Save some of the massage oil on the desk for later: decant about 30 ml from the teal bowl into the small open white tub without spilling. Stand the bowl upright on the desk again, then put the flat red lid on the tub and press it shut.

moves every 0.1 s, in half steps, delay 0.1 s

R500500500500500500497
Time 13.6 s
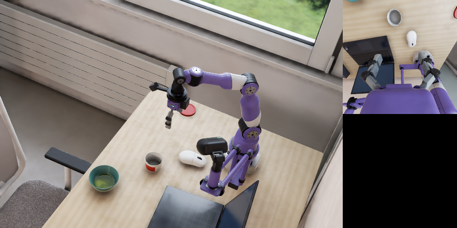C546 R525816547500600500545500589082

R492504498500498502500
R482510498499496504490
R464522499498494508500
R442534496500490512482
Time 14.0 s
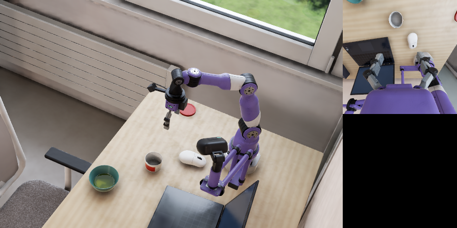C546 R522817547497600499543502590072

R420548494498484518500
R402562492498480522483
R394570489495478525500
R393576487493476527484
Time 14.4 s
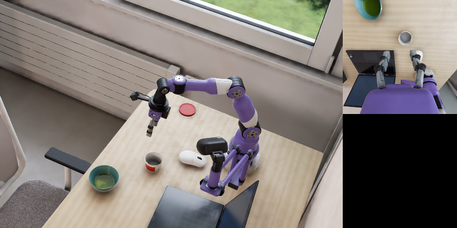C546 R504829546485599497531508595046

R397578485492476529500
R403580487492478529500
R411578484490480529500
R422576484490482529500
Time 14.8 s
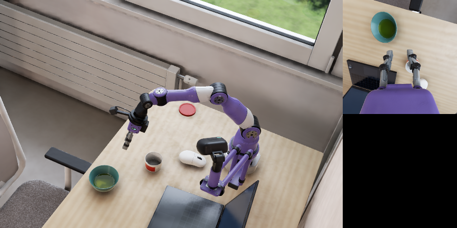C546 R482847542467594487512518598034

R435568487491484527500
R449556488491488523500
R465540491493492517500
R478524496496494511500
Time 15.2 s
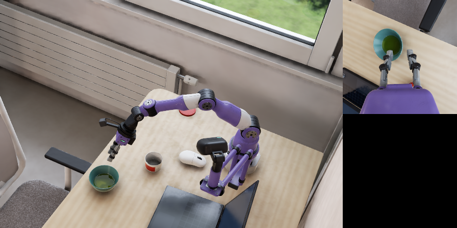C546 R469861539454586477498525597034

R488512498
R496504499
hold
hold
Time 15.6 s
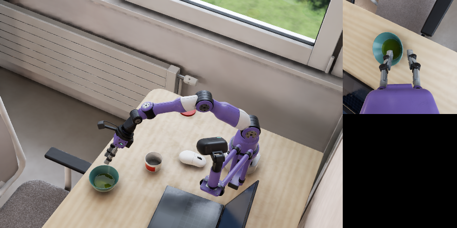C546 R466863539452584475495526596034

R500502500500500500496
R498508498
R496514497500500500492
R495524497
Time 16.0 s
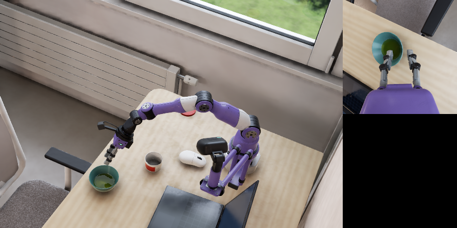C546 R466864539452584475495526596034

R491534496500500502493
R491538494
R491536494500500500500
R493528496
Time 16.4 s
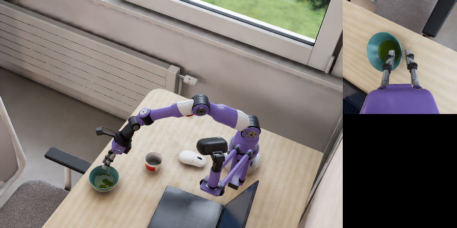C546 R464872538451584475495526596025

R496516499
R498508500
R500502500
hold
